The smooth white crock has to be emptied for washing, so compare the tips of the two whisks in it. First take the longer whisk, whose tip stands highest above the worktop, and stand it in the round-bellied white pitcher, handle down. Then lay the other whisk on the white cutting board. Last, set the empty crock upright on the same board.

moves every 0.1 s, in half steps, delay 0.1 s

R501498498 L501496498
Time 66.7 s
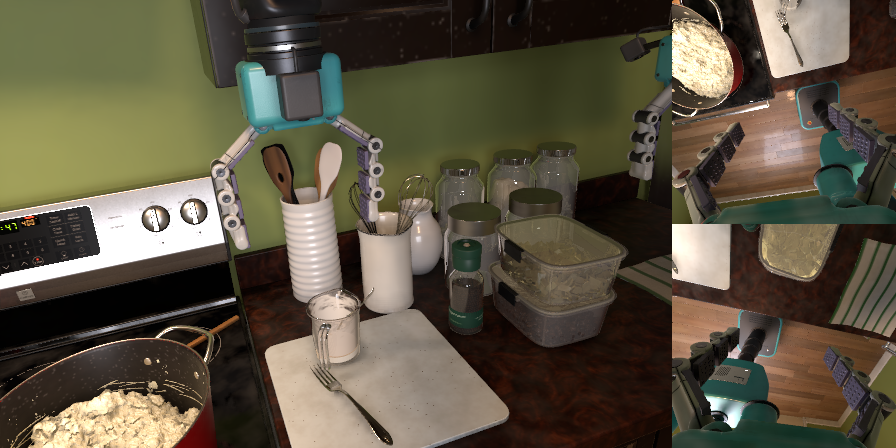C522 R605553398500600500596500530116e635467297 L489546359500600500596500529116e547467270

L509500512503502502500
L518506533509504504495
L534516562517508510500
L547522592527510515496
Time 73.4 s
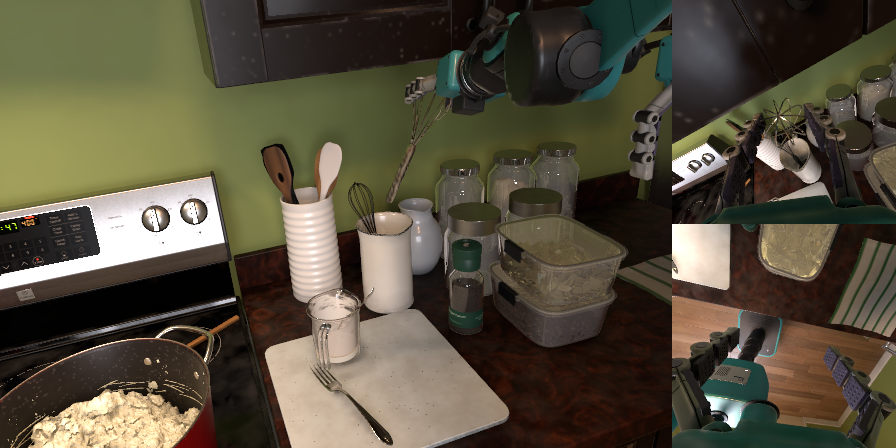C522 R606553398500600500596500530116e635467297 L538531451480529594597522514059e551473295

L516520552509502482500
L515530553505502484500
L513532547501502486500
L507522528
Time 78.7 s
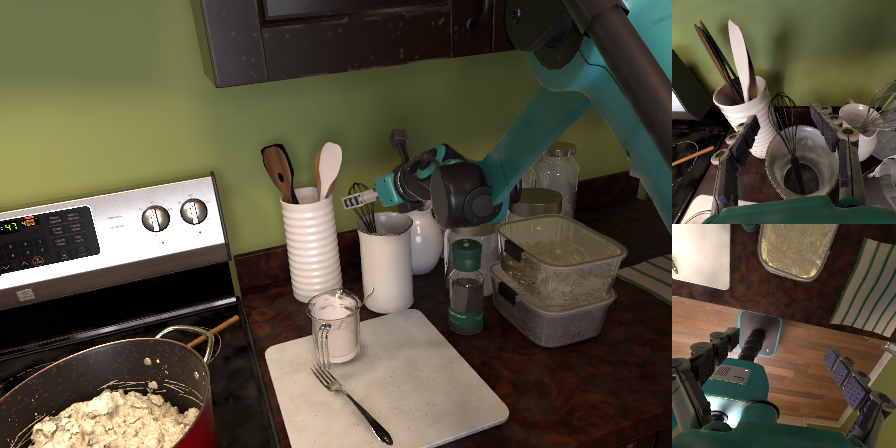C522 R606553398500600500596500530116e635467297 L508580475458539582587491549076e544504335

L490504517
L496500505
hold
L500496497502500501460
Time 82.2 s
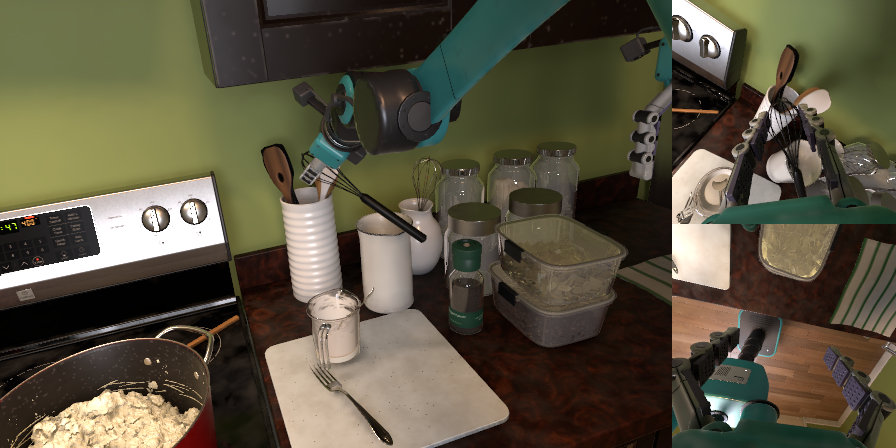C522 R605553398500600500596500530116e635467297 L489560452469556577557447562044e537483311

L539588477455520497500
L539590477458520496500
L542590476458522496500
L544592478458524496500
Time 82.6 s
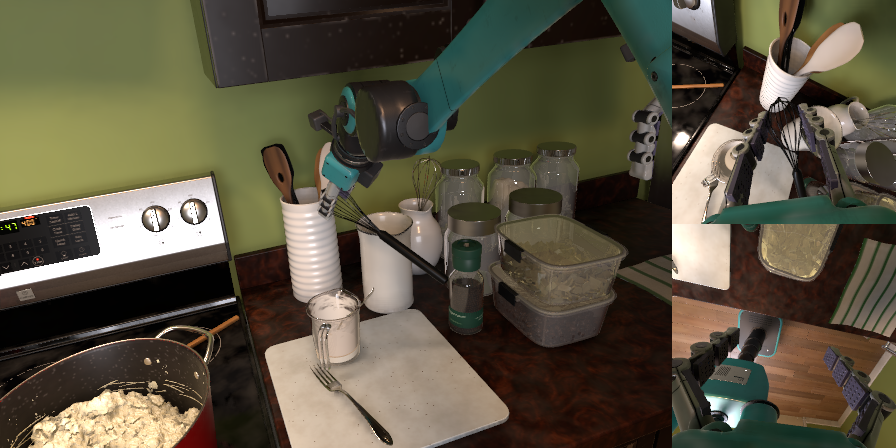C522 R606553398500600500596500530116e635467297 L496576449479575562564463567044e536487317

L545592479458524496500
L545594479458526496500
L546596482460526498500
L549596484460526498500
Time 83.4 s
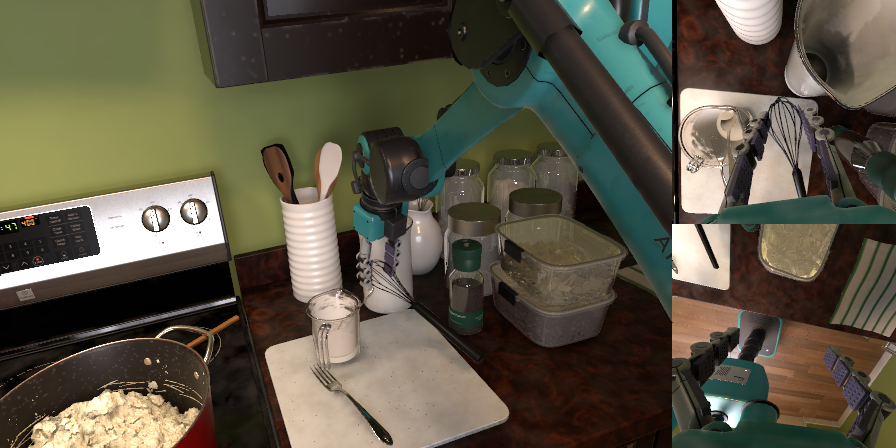C522 R606553398500600500596500530116e635467297 L512611444496597524584491554044e536508336

L523544492486512499500
hold
hold
hold
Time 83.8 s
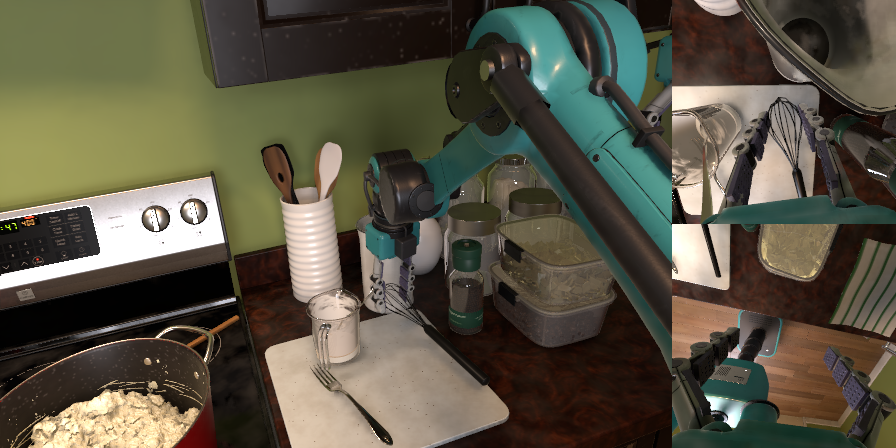C522 R606553398500600500596500530116e635467297 L516619443497599516587495549044e537512339

hold
L505512496496504499500
L514528495492508501500
L520542493489512502500
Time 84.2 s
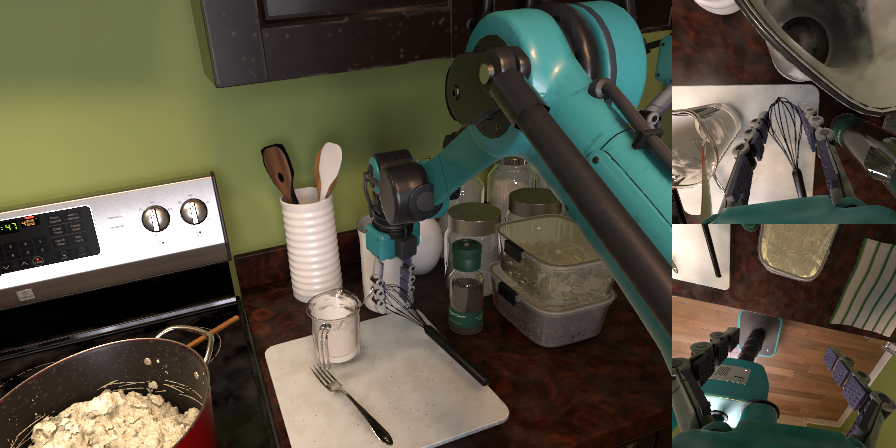C522 R606553398500600500596500530116e635467297 L517621442498599514588495548044e537514340

L523546492487512500500
L519540491490510500500
L515530493493508500500
L509516494
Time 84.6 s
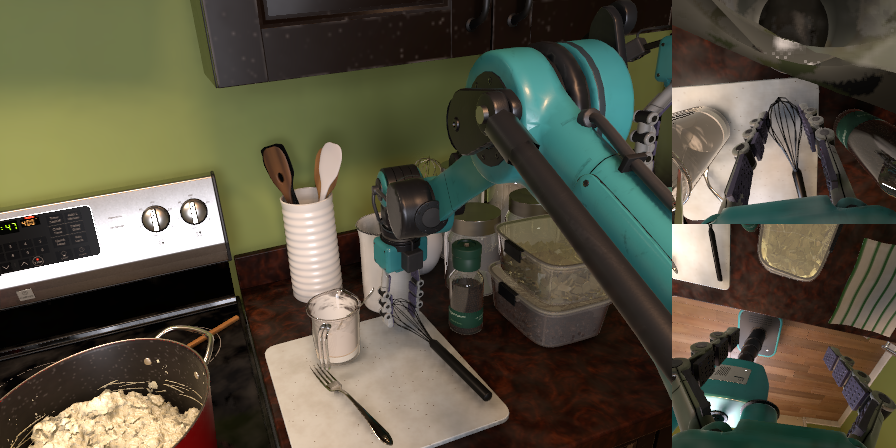C522 R606553398500600500596500530116e635467297 L520629442498600508591499542044e538521343

L504506495497502500500
hold
hold
hold
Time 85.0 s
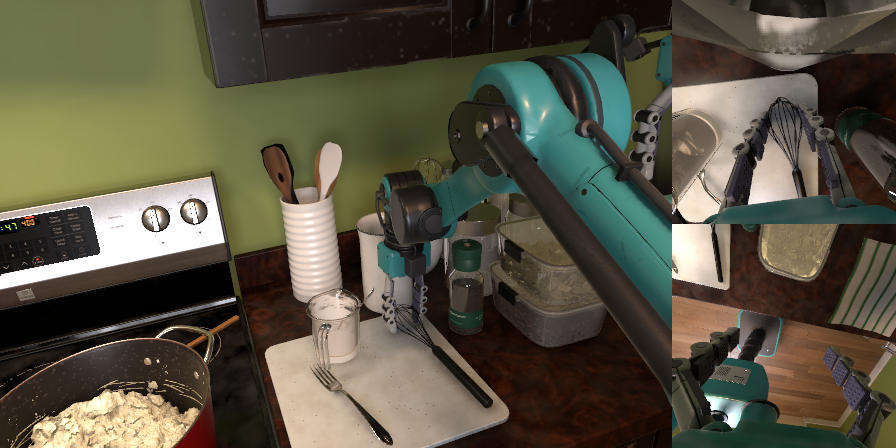C522 R606553398500600500596500530116e635467297 L521630441498600506591499540044e538522344

L498500499500500500522
hold
hold
hold
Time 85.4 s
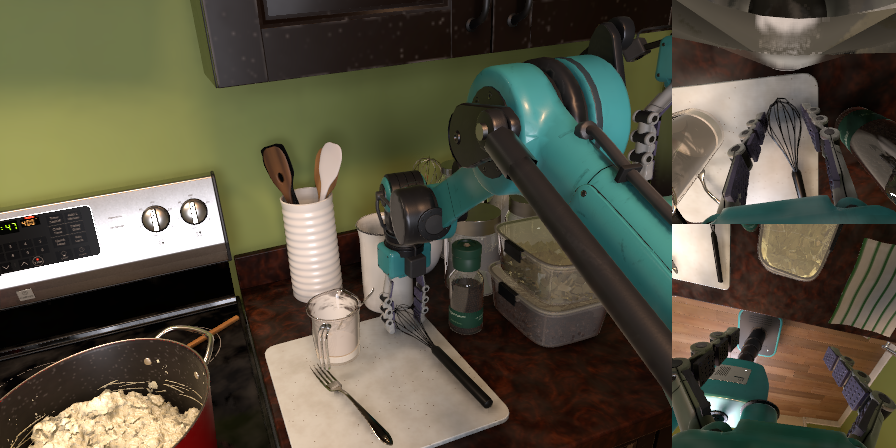C522 R606553398500600500596500530116e635467297 L521631441498600506592500540066e538522344

L500496497
hold
hold
hold
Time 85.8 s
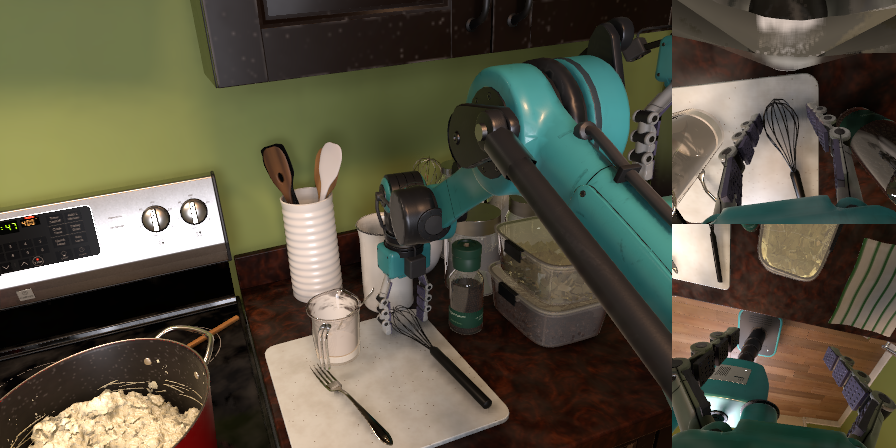C522 R606553398500600500596500530116e635467297 L521631441498600506591500540066e538522344

L501474496
L501448496
L498412496508498503500
L494384498520494507492
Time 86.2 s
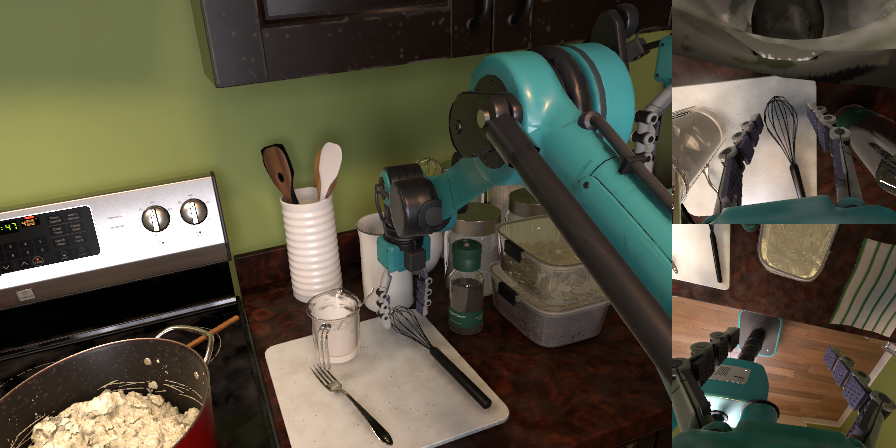C522 R606553398500600500596500530116e635467297 L521623441497600507591500541066e538517342

L488364499530490513500
L485356504540488517484
L480356510543488519500
L477366521546488519492
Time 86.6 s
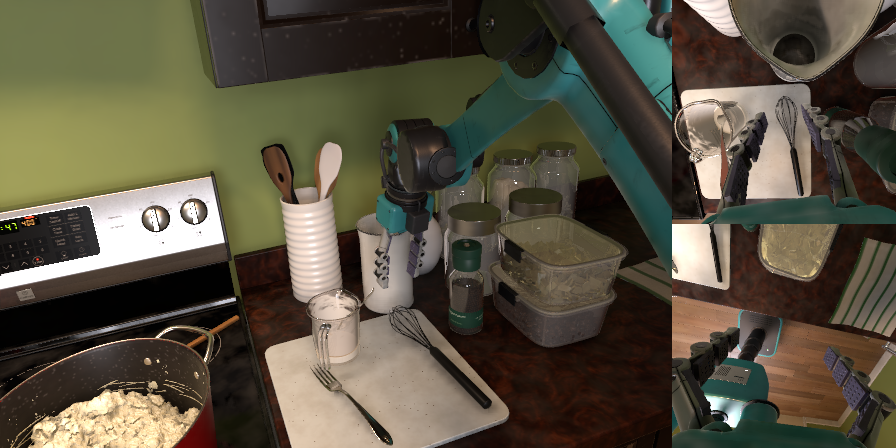C522 R606553397500600500596500530116e635467297 L518600442487595527589499546050e541497329

L472390534544488518500
L471418546540488517500
L471452553532490514500
L474480553524492511500
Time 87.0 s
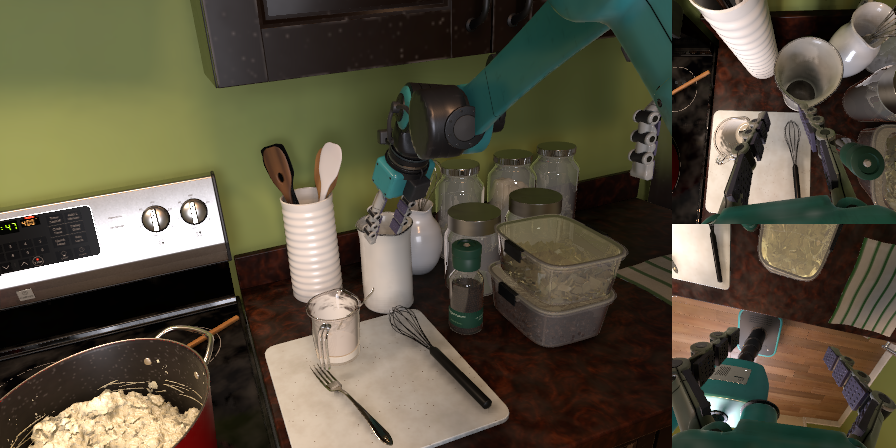C522 R606553398500600500596500530116e635467297 L513584449476585547585496552045e543490323

L483494537515496506500
hold
hold
hold
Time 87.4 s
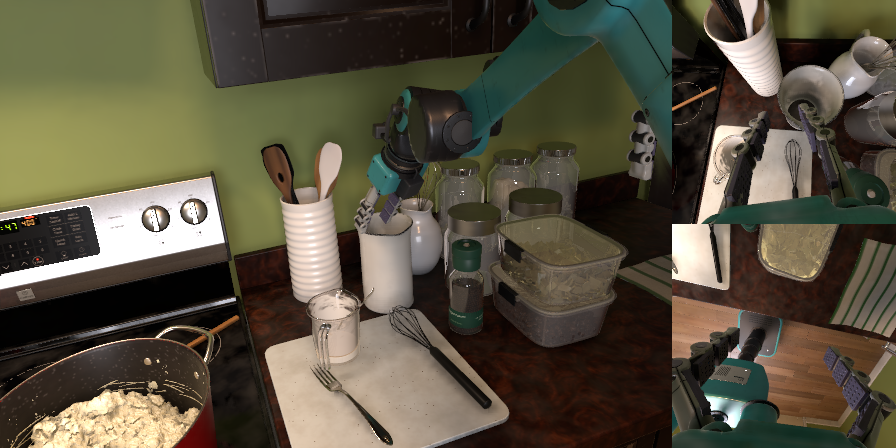C522 R606553398500600500596500530116e635467297 L511584454473581552585495553045e543492324

hold
hold
hold
L500498500
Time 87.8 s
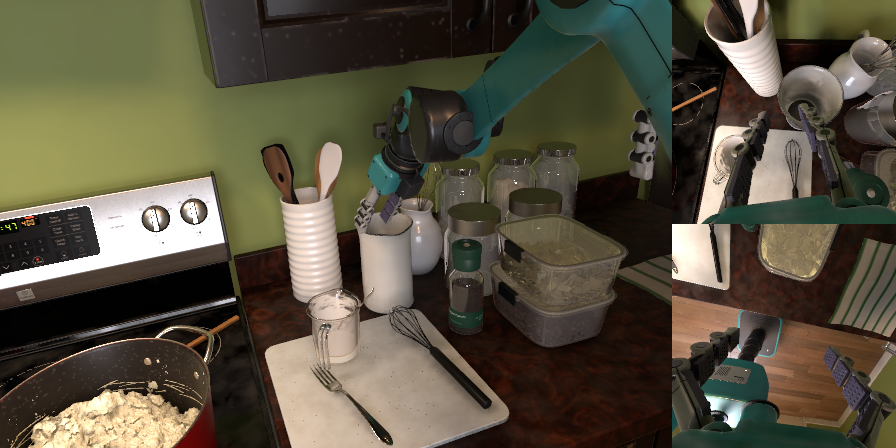C522 R606553398500600500596500530116e635467297 L511584454473581552585495553045e543492324

L501498498
hold
L500498497
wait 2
L495512506
L490528517
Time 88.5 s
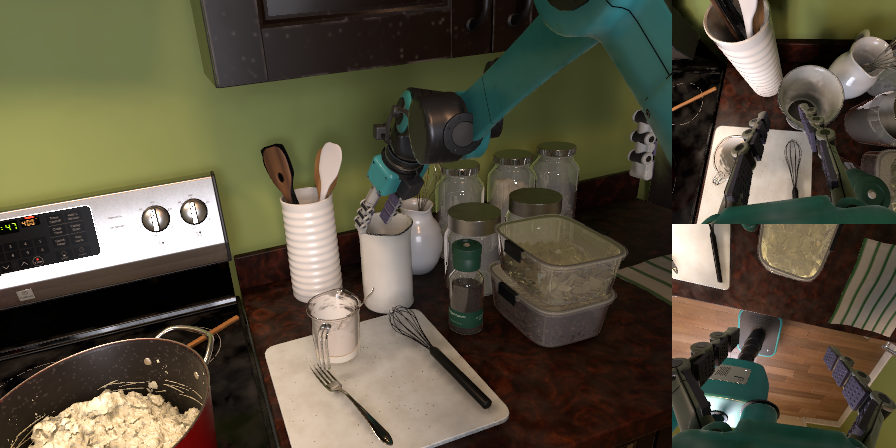C522 R606553398500600500596500530116e635467297 L511585454473581552585495553045e543493325

L482548531
L479560539
L479560539
L482552534
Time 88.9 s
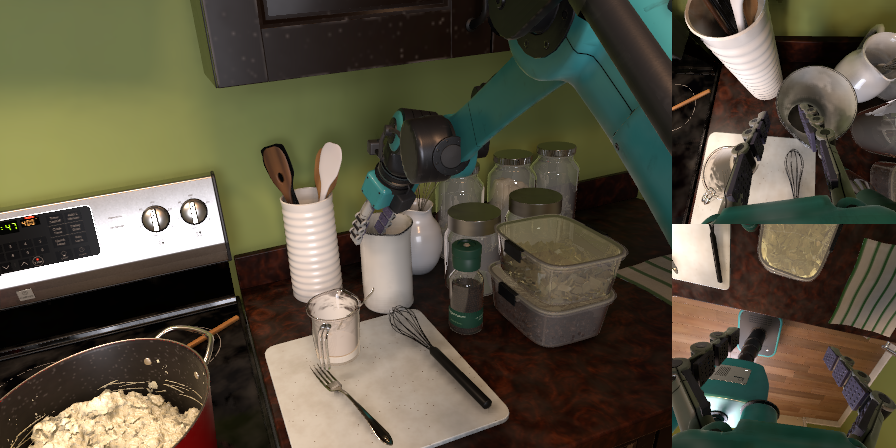C522 R606553398500600500596500530116e635467297 L508595461473581552585495553045e541501332

L485540524
L490528517
L493516510
hold
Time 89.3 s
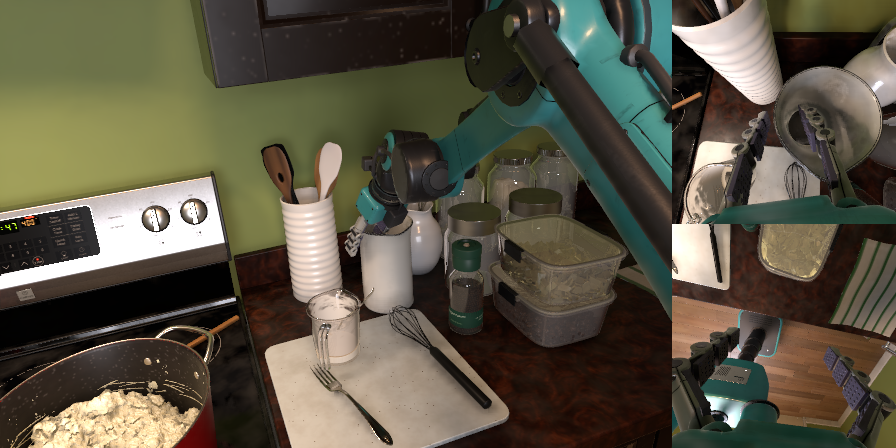C522 R606553398500600500596500530116e635467297 L505601465473581552585495553045e539508337

hold
L500496497502500501460
L500496497502500501460
L500496497500500500460
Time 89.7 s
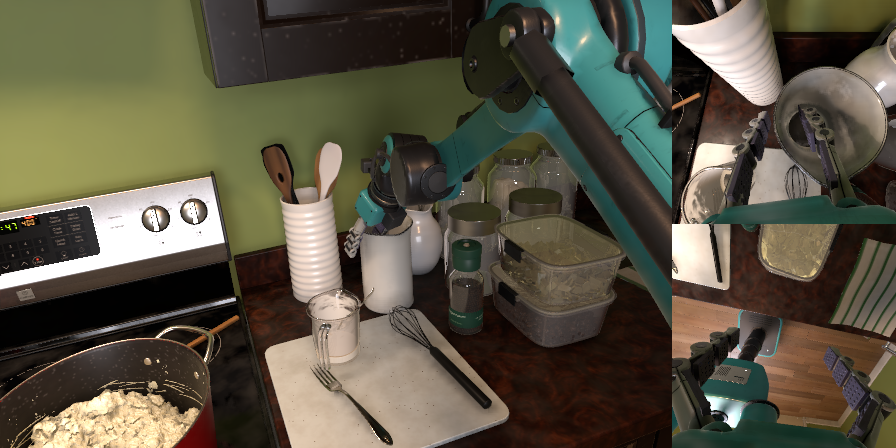C522 R606553398500600500596500530116e635467297 L505601465472581552585495553027e539508337

L501496498500500500473
hold
L500496497
hold
hold
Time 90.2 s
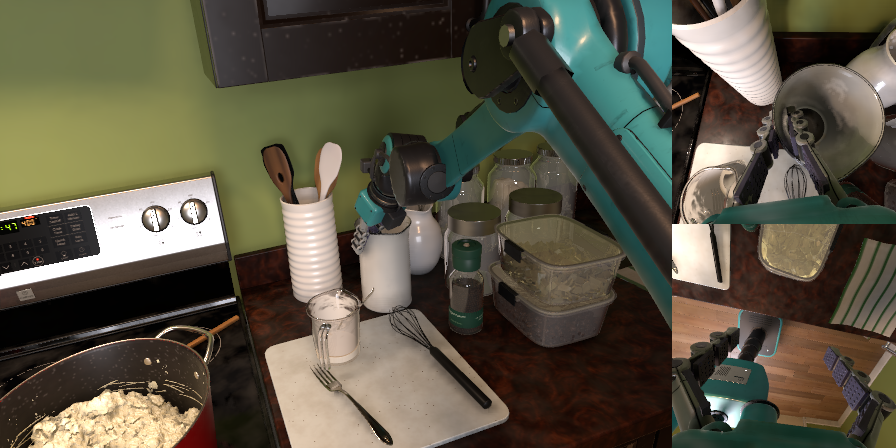C522 R606553398500600500596500530116e635467297 L505601465473581552585494553011e539508337

hold
hold
L500494497
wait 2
L506472489503500500500
L508450479505500496500
L513426462505502494500
L514412443
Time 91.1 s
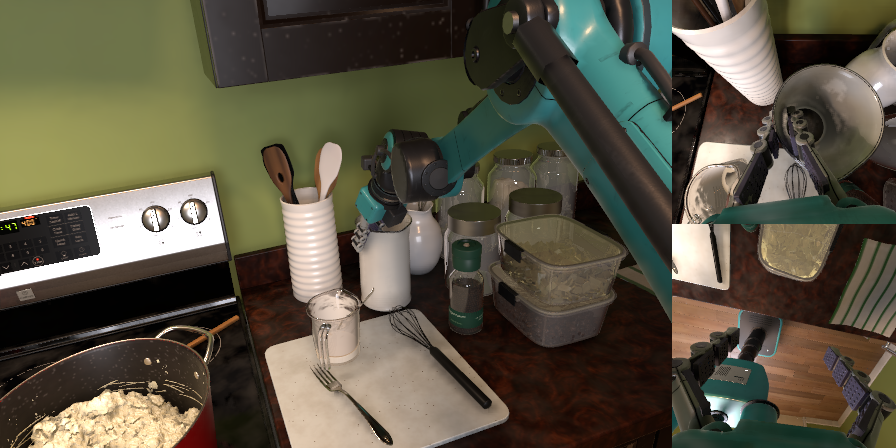C522 R605553398500600500596500530116e635467297 L506597464473580553585493553011e540502333

L515416426504504495500
L516430415502506497500
L518452399501508498500
L520470385501508498500
